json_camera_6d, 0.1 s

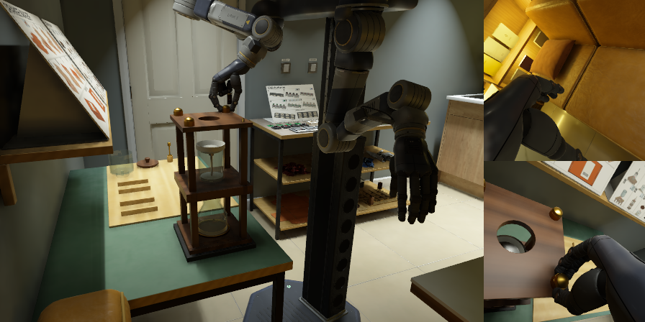R -46 -157 995, -1 95 32, -100 -4 9, 17, tips 14 30 124, 24 62 126, 6 62 125, -10 42 56, -22 42 51. L 331 89 719, 0 95 31, 21 -31 93, 96, tips 15 12 123, 21 -106 124, 4 -106 125, -13 -107 122, -28 -104 102. Base. Camera 547, 0 -95 -32
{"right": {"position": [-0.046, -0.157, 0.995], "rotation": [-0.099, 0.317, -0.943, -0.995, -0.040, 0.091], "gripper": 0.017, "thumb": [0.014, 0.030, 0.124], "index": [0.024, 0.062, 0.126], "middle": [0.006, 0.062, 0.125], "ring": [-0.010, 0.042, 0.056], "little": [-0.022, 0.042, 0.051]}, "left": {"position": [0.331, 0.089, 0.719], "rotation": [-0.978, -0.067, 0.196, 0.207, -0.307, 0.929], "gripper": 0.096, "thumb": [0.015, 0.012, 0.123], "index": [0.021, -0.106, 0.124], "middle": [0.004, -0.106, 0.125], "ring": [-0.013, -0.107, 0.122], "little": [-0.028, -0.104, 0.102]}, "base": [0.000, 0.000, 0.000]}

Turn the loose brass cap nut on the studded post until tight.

{"right": {"position": [-0.046, -0.158, 0.995], "rotation": [-0.099, 0.320, -0.942, -0.995, -0.039, 0.091], "gripper": 0.002, "thumb": [0.019, 0.045, 0.120], "index": [0.022, 0.053, 0.123], "middle": [0.006, 0.056, 0.122], "ring": [-0.010, 0.043, 0.056], "little": [-0.022, 0.042, 0.051]}, "left": {"position": [0.331, 0.089, 0.719], "rotation": [-0.978, -0.068, 0.195, 0.207, -0.307, 0.929], "gripper": 0.096, "thumb": [0.015, 0.012, 0.123], "index": [0.021, -0.106, 0.124], "middle": [0.004, -0.106, 0.125], "ring": [-0.013, -0.107, 0.122], "little": [-0.028, -0.104, 0.102]}, "base": [0.000, 0.000, 0.000]}
